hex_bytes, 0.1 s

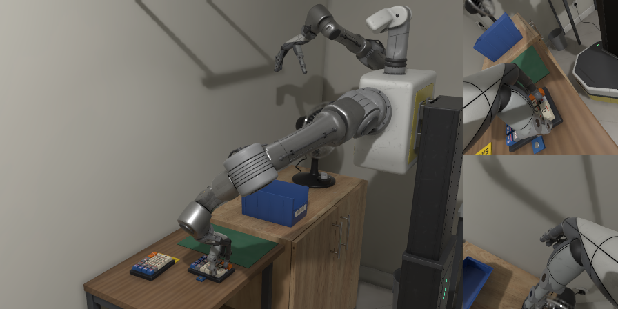R 236 265 1991, 0 100 0, -80 0 60, 104, tips 9 -10 133, 25 112 135, 7 113 135, -11 113 131. L -31 809 1386, 0 100 0, -56 0 -83, 26, tips 14 -22 134, 16 -82 135, 7 -48 72, -10 -45 65. Base. Camera 1647, 0 30 95, 100 -1 0

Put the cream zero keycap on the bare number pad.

8008008008008008000008008008008008008008008008008008008008008027F2800800800C108008008007FE8137FA80080D81A80080D826800800800
